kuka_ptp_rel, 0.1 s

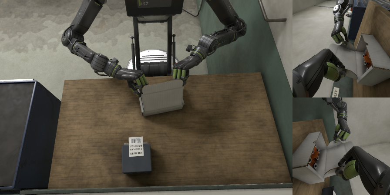R joints 39 41 -37 109 89 -38 -73, 526 -62 988, 69 42 -59, -17 88 44, 8, tips 15 23 124, 17 50 125, 6 44 74, -10 41 66, -21 39 59. L joints 25 41 -30 127 41 -38 -32, 499 90 984, 80 -18 -57, -13 88 -46, 0, tips 15 -30 124, 18 -47 124, 6 -43 74, -10 -40 65, -21 -39 59. Torso joints 395. Base. Camera 888 -31 1774, -39 -3 -92, 2 100 -4

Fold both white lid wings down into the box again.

R: PTP_REL {A1 1.01, A2 0.03, A3 -0.58, A4 0.00, A5 -0.65, A6 -1.26, A7 -0.84}
R: GRIP(0.0)
R: SET_thumb({thumb_x 0.2, thumb_y 6.0, thumb_z -3.1})
R: SET_index({index_x 1.3, index_y -5.2, index_z -3.6})
R: SET_little({little_x 1.0, little_y 0.0, little_z -0.1})
L: PTP_REL {A1 2.15, A2 1.29, A3 -1.47, A4 -0.32, A5 2.55, A6 -0.58, A7 -2.32}
L: GRIP(0.0)
L: SET_thumb({thumb_x -0.5, thumb_y -1.3, thumb_z -0.6})
L: SET_ring({ring_x 0.0, ring_y 0.0, ring_z -1.0})
L: SET_little({little_x 0.1, little_y -1.2, little_z -0.8})
